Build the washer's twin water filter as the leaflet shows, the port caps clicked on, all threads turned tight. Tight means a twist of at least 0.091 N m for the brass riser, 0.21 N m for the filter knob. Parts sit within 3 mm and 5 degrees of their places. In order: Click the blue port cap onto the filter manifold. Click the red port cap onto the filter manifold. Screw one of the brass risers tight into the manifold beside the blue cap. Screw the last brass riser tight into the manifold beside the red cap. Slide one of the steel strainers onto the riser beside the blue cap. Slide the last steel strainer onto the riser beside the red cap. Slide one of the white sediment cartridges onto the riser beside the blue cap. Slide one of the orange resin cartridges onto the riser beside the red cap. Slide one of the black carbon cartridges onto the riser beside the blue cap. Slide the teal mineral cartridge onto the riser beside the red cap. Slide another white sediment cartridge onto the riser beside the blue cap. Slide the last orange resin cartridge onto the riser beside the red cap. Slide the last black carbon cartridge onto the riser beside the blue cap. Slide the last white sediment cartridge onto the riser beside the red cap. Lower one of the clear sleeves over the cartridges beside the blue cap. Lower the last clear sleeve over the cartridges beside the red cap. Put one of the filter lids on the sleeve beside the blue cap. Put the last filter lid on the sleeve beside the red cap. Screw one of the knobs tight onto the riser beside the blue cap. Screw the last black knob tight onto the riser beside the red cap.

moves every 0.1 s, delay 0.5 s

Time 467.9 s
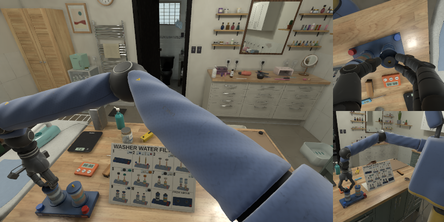C530 R367651350500600500408500539037t500470676i515530677m485529677e471534354

R536454510500496500500
R547458513500494500500m500498500
R554465515499493499500e549464516
R556470515499493499500e551458511
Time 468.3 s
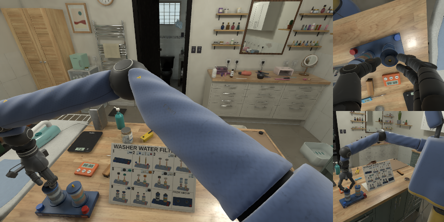C530 R368645350500600500408500539040t500469676i515531678m485533678e473528354

R557474515500493499500e553466511
R560477516500492499500e557478514
R561479517499492499500e559483513
R561481517499492499500e559485510
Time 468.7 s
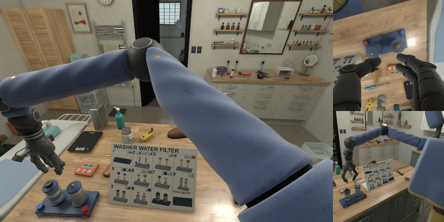C530 R384627355499600501405499532038t500469676i515530678m485530678e493513362

R561481517499491499500e559486506
R561481517499491499500e559486503
R562482516500492499500e561488501
R562484516500491499500e559491499
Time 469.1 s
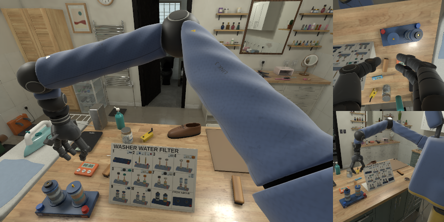C530 R409616362499600501402499521038t500469676i515530678m485530678e518500368

R562487517500491499500e558492496
R562490518500491499500e558494494
R563492518500491499500e558497492
R563494517500491498500e556500490
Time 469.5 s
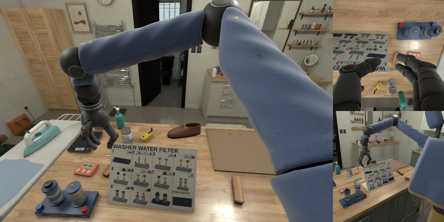C530 R436608370499600500400499509038t500469676i515530678m485530678e546493369

R563496517500491498500e555502488
R562498517500491499500e555504487
R562499517500491499500e555505485
R563502517500491499500e552508484
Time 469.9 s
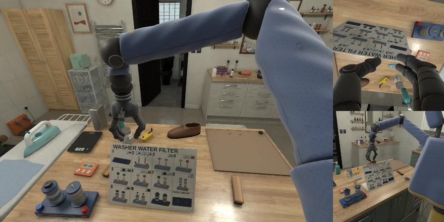C530 R464603379499600501400499495038t500469676i515530678m485530678e573490367

R563504517500491499500e549511483
R563505517500491499500e547512482
R562507517501490499500e544514482
R562508517501490499500e543515481
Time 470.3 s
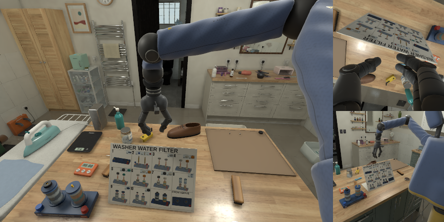C530 R492602387499600500402499481038t500469676i515530678m485530678e598491360

R562509517501491499500e540516481
R562511517501491499500e537517481
R561512517500491499500e534518481
R561513516501491499500e530518482
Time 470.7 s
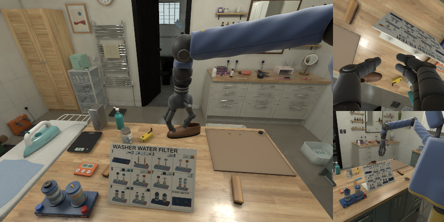C530 R520605395499600499406499467038t500469676i515530678m485530678e620496352

R561514517501491498500e529517482
R561515517501490498500e527518483
R560517516501490499500e524519484
R560518516501491499500e522519485
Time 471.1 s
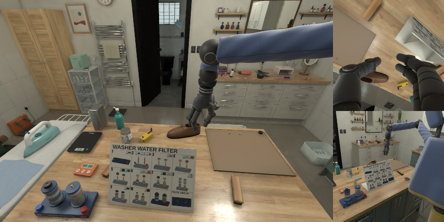C530 R547610404499600500412499453038t500469676i515530678m485530678e637503343

R560517517501491499500e519520488
R560518517501491499500e517522490
R560519516501492498500
R560520516501492498500
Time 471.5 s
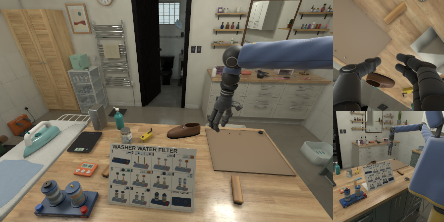C530 R574617412499600500420499440038t500469676i515530678m485530678e650511335

R559519517501491499500
R559519517501491499500e504511499
R559519517501492499500e501508501
R559518517502492499500e499508504
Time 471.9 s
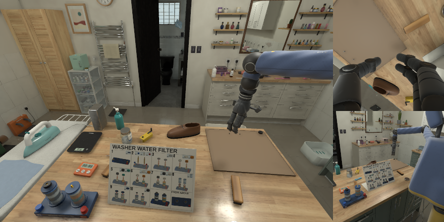C530 R601626420499600499429499429038t500469676i515530678m485530678e658520329

R560518517501492498500
R560518517501492498500
R559519517502492499500
R558519518502493499500e485512521
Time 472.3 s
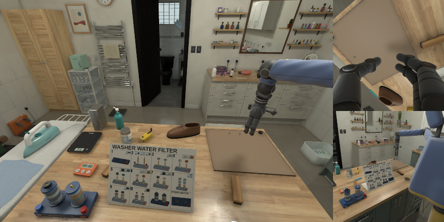C530 R628636428499600499439498420038t500469676i515530678m485530678e660525327

R558520517501493498500e478513528
R554520516501493498500e474520533
R548522515501494499500e473527533
R537522512502495499500
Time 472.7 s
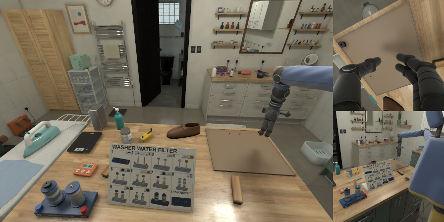C530 R655645435499600499450498413038t500469676i515530678m485530678e659529331

R529521509502496498500
R525522507501496498500
R516523506501497499500e473548526
R508523504501498499500e475551521
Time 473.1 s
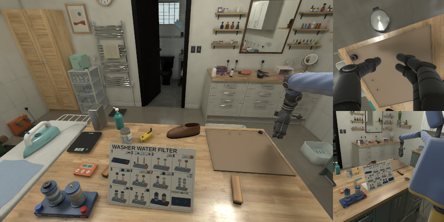C530 R680656443499600499459498409038t500469676i515530678m485530678e649536343

R503515500e481539514
R499505498e487524509
hold
hold
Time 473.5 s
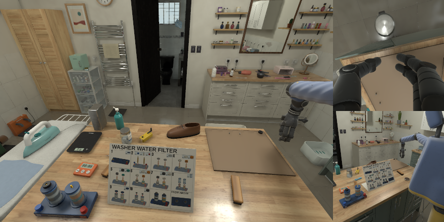C530 R694666447499600499466499406038t500469676i515530678m485530678e640549351

hold
hold
hold
hold
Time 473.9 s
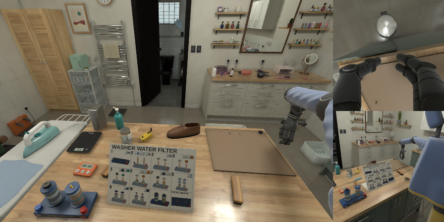C531 R696672448500600500467500406038t500469676i515530678m485530678e638556353

hold
hold
R498497495
R497497494
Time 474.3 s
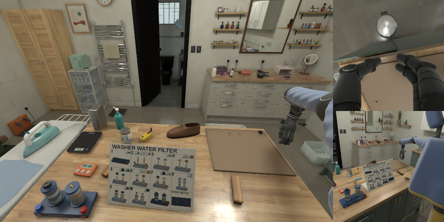C530 R696672448500600500467500406038t500469676i515530678m485530678e638556353

R496497493
hold
hold
hold
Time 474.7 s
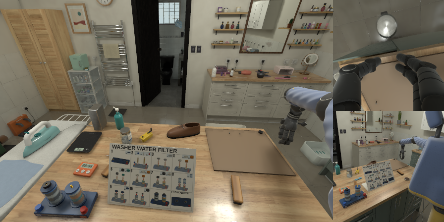C530 R696672448500600500467500406038t500469676i515530678m485530678e639556353

hold
R498498496 B498496502
B495491507
B492485512
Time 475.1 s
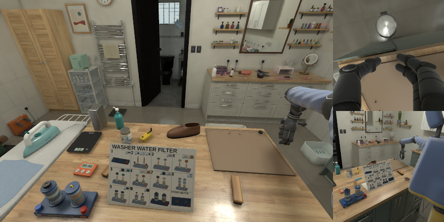C530 R695672448500600500467500406038t500469676i515530678m485530678e640554352

B489479516
B487474520
R499498496 B485469523
B483466526
B482464528
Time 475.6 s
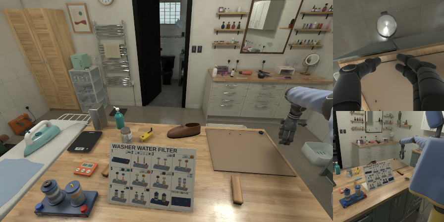C531 R696672447500600500467500406038t500469676i515530678m485530678e642555352

R497497497 B481463528
B481462528
B482463528
B483465527
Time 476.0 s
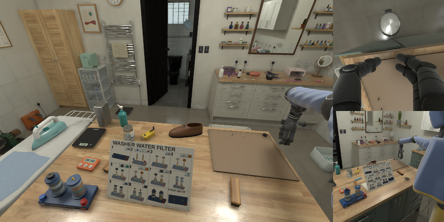C530 R696672447500600500467500406038t500469676i515530678m485530678e642554352

B484468524
B486473521
B489478517
B491483513
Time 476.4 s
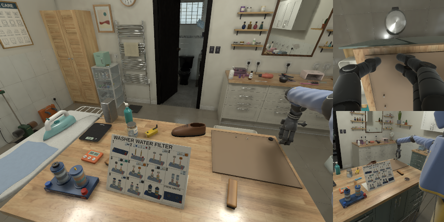C530 R695672447500600500467500406038t500469676i515530678m485530678e641554353

R497497496 B494488509
R498498495
hold
hold
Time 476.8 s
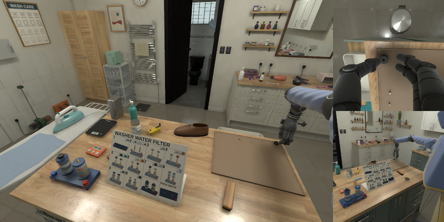C530 R694672447500600500467500406038t500469676i515530678m485530678e640554352

hold
hold
R499506497
R498514498e481531513
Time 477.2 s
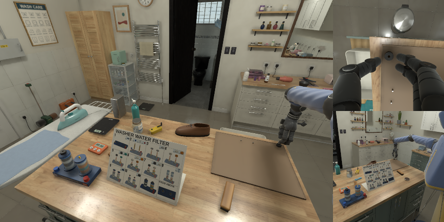C530 R694672447500600500467500406038t500469676i515530678m485530678e641554351

R497518498
R497519497
R497514496
R498508496
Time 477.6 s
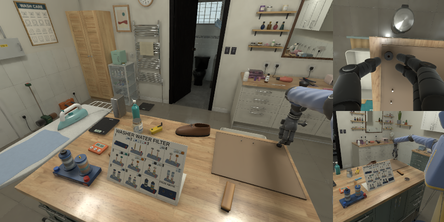C530 R695672447500600500467500406038t500469676i515530678m485530678e641555351

hold
R498499496
Rt500504500i500497500m500496500
Ri500496500m500495500
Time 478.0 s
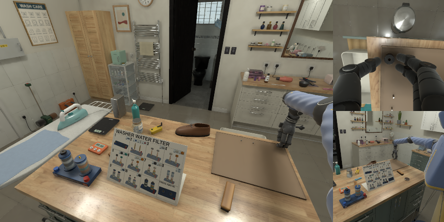C531 R694681447500600499467499406038t500469676i515530678m485530678e637563353

Rt500504500i500496500m500495500
Rt500504500i500496500m500495500
Rt500504500i500496500m500495500
Rt500504500i500496500m500494500
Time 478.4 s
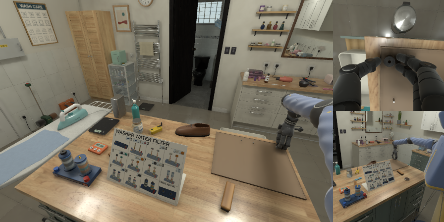C530 R695683448500600500467500406038t500469676i515530678m485530678e637564354

Rt500504500i500496500m500495500
Rt500499500i500501500m500494500
Rt500499500i500501500m500494500
Rt500504499i500497499m500497499
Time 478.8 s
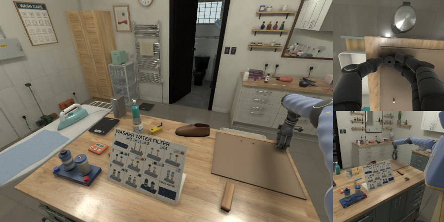C530 R695683448500600500467500406028t500474676i515525678m485525678e637564354

Rt500510497i500493498m500495497
Rt500512496i500492498m500494497
Rt500508498i500495499m500495498
Ri500495499m500494498
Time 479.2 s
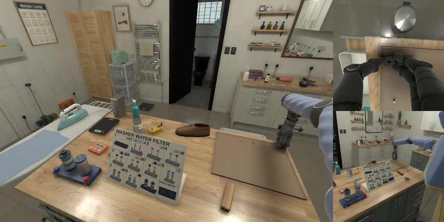C530 R695682448500600500467500406023t500476677i515523678m485519679e637564354

Rt500507498
hold
hold
hold
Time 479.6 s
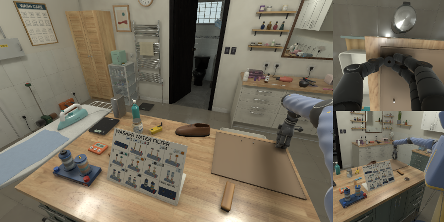C530 R695683448500600500467500406020t500478676i515522678m485519678e637564354

hold
R498499498
hold
Rt500508497i500493498m500493498
hold
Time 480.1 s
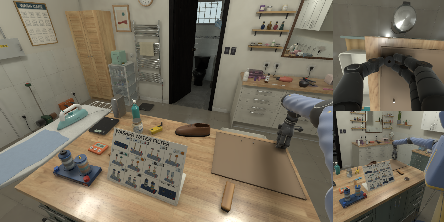C530 R695682448500600500467500406020t500478676i515522678m485519678e637564354

hold
R495489495t500509497i500492498m500492497
R490480494500499500500t500510496i500491497m500491496e502494499
R480476492500496500500
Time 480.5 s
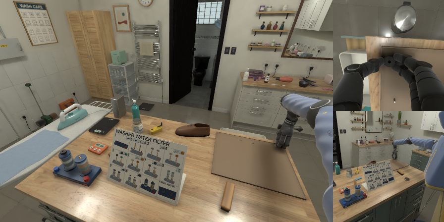C530 R695683448500600500467500406019t500478676i515522678m485519678e636565355

R468478491500493500500m500491497
R460478490500492500500t500507498i500494498m500494498
R451478489500490501500t500508497m500493498
R443477488500488501500t500510497i500492498m500492498
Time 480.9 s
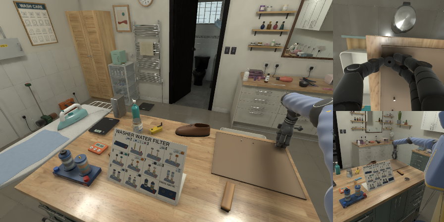C531 R693679448500600500468500405019t500478676i515522678m485519678e639561352

R439476488499486501500i500492497
R437475488499486501500
R437475488499486501500m500491497e500488499
R437475488499485501500e497488502
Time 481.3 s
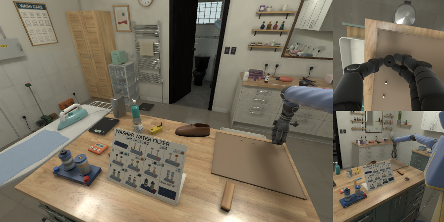C530 R676670445501600501480501402019t500478676i515521678m485519678e652548341

R437475489499484501500e494488505
R437475488499484501500e493489506
R436475488499484501500e490490510
R436475488499483501500e488490512
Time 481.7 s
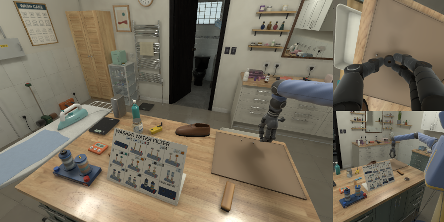C530 R649660440501600501501501400019t500478676i515521677m485519678e658541334

R436475489499483501500e485487514
R437476488499483501500e483488516
R437475488499483500500e481487517
R436475488499483500500e478486519
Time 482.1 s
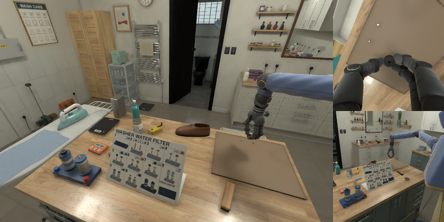C530 R623649434501600501525501403019t500478676i515521677m485519678e657535334

R436475488499482501500e476486520
R437475488499482501500e474484520
R437476488499483501500e470478520
R436477488499482501500e466473520
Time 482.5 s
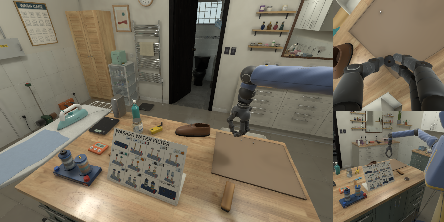C530 R592638429501600501552501415019t500478676i515521677m485519678e651529339

R436476488499482500500e462468519
R436477488499482500500e461471518
R436477488499482501500e461478518
R436478488500482501500e462483517
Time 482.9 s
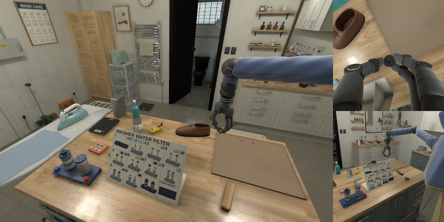C530 R568629424501600501571500429019t500478676i515521677m485519678e640520347

R437480487500482501500e460485517
R437481487500482501500e458486516
R436481487500482500500e455486516
R435482487500482500500e452487515
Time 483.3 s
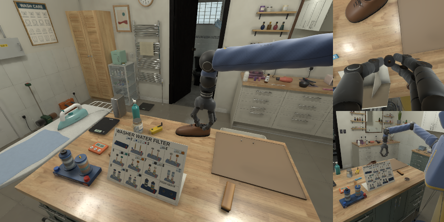C530 R541619419501600500587500452019t500478676i515521677m485519678e623506355

R435483487499483501500e452488513
R435484487499483501500e451490511
R435486487500483500500e449491510
R435488486500483500500e447492508
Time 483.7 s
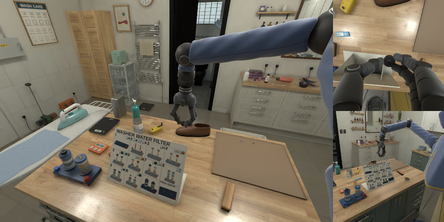C530 R513611414501600501597500478019t500478676i515521677m485519678e604498361

R434490487500483501500e446493506
R435493487500483501500
R435495487501483501500
R434499486501484501500
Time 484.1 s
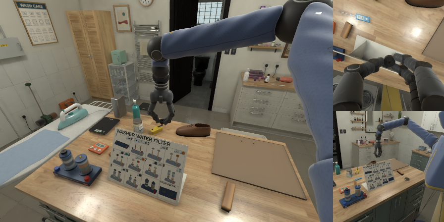C530 R485605408501600500600499504019t500478676i515521677m485519678e581492366

R434503486500484500500
R435508487500484500500
R437515487501485501500e440510497
R439522487501485501500e442514496
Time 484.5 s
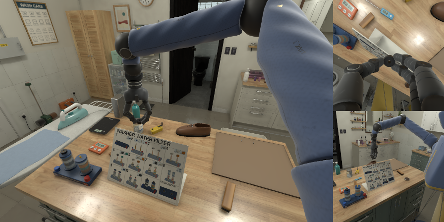C530 R456602403500600500595500530019t500478676i515521677m485519678e556489367

R441526488501485501500e442519495
R442529489500486501500
R443532489500486501500e444532494
R446535489501487501500e446536493
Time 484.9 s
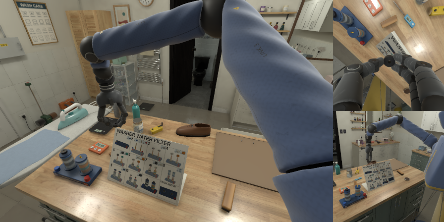C530 R428606397501600500585499552019t500478676i515521677m485519678e529491366

R452540490501488501500
R460541492501489501500
R475536495501492501500
R489527498
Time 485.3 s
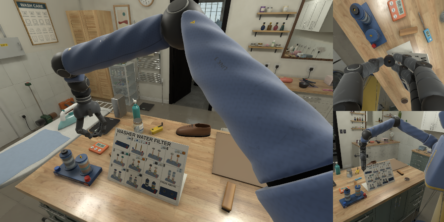C530 R399621392501600499569500572019t500478676i515521677m485519678e503501362

R498514499501499501500
R501504499
hold
hold
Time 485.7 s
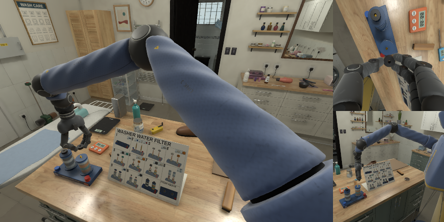C530 R385636389501600499559500581019t500478676i515521677m485519678e485514358

hold
hold
hold
hold
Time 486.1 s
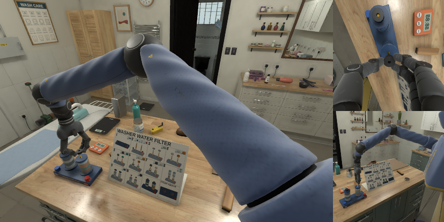C530 R384641389500600500558500581019t500478676i515521677m485519678e483516358

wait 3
R501499500
R502499500
hold
hold
R499500499
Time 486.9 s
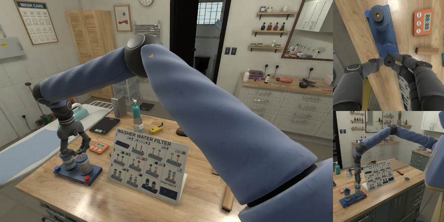C530 R384641389500600500558500581019t500478676i515521677m485519678e484516358

R496506500
R494511501
R495513500
R497511499
R500508499
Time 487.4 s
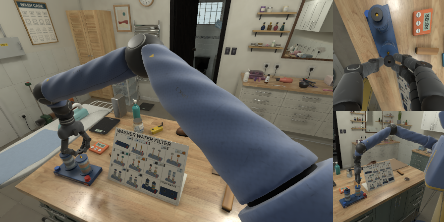C530 R384641390500600500558500581019t500478676i515521677m485519678e484516358

R501506499
R501504499
R500503499
hold
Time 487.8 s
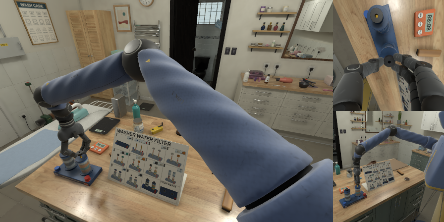C530 R382646390500600500558500581019t500478676i515521677m485519678e481521357

hold
R501501499500512500500
R500500499500526500500
R500500500500539500500
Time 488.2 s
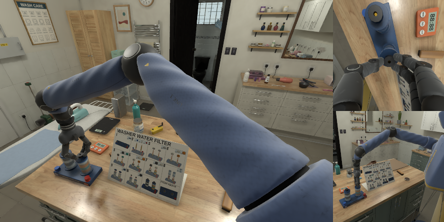C530 R382649390500600500558500581019t500478676i515521677m485518678e481522358

R500501500500548500500
R500501500500551500500
R500501500500553500500
R501501500500553500500
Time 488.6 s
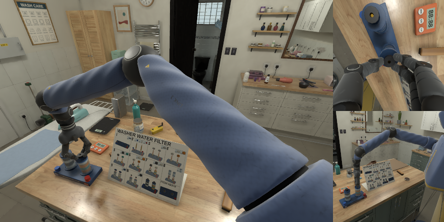C530 R382649390500600500572500569019t500478676i515521677m485518678e481525359

R501500501500553500500
R501501501500551500500
R502501501500550500500t500512495i500494498m500492497
R502501500500551500500
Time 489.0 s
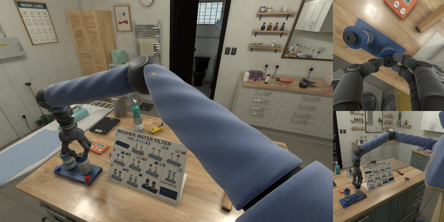C530 R382649391500600500600500501019t500478676i515521677m485518678e483534362

R503501500500551500500
R503501500499550500500
R503501500499550500500
R504500499500549499500e498510500
